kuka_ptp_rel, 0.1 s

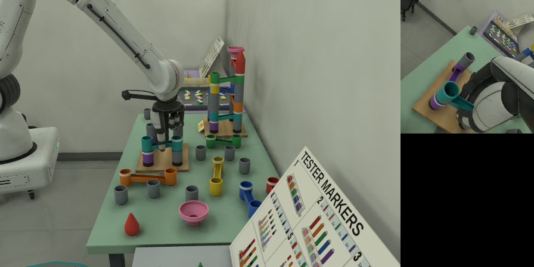R joints 12 21 117 32 63 -142, 524 41 92, 0 0 -100, 19 98 0, 17, tips 22 46 177, 33 85 178, 9 83 178, -14 61 79, -31 60 72. Torso joints 528. Base. Camera 359 -988 556, 26 89 -38, 96 -28 0

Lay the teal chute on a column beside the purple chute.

PTP_REL {A1 -0.01, A2 0.12, A3 0.12, A4 0.20, A5 -0.19, A6 -0.16}
GRIP(1.8)
